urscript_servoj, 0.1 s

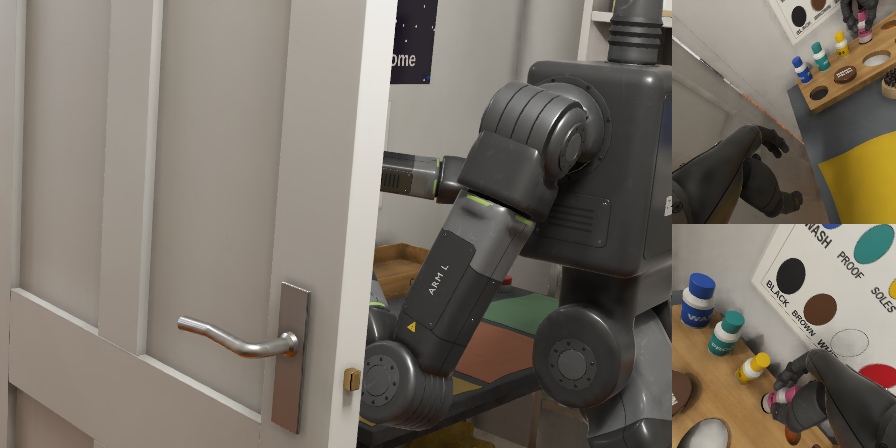R joints 62 11 -55 54 32 -59 28, 674 -100 74, 3 -4 -100, 99 15 2, 18, tips 15 27 124, 24 56 125, 6 65 126, -10 43 56, -22 42 51. L joints 12 18 -10 127 9 -98 22, 418 222 101, 0 0 -100, -100 -7 0, 57, tips 15 -11 124, 24 -83 125, 6 -83 126, -10 -40 66, -21 -39 60. Torso joints 351. Base. Camera -520 1343 537, 57 -80 -20, -80 -59 8
servoj([1.0739, 0.1991, -0.9663, 0.9374, 0.5569, -1.0385, 0.4812]) # right
rq_move(206) # right
set_thumb([0.015, 0.027, 0.124]) # right
set_index([0.024, 0.056, 0.125]) # right
set_middle([0.006, 0.065, 0.126]) # right
set_ring([-0.010, 0.043, 0.056]) # right
set_little([-0.022, 0.042, 0.051]) # right
servoj([0.2037, 0.3204, -0.1776, 2.2082, 0.1632, -1.7082, 0.3832]) # left
rq_move(104) # left
set_thumb([0.015, -0.011, 0.124]) # left
set_index([0.024, -0.083, 0.125]) # left
set_middle([0.006, -0.083, 0.126]) # left
set_ring([-0.010, -0.040, 0.066]) # left
set_little([-0.021, -0.039, 0.060]) # left
set_torso([0.351])
set_base([0.000, 0.000, 0.0000])

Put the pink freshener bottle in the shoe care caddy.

servoj([1.0704, 0.1982, -0.9671, 0.9359, 0.5539, -1.0340, 0.4830]) # right
rq_move(246) # right
set_thumb([0.016, 0.044, 0.120]) # right
set_index([0.023, 0.051, 0.123]) # right
set_middle([0.006, 0.054, 0.122]) # right
set_ring([-0.010, 0.042, 0.056]) # right
set_little([-0.021, 0.042, 0.052]) # right
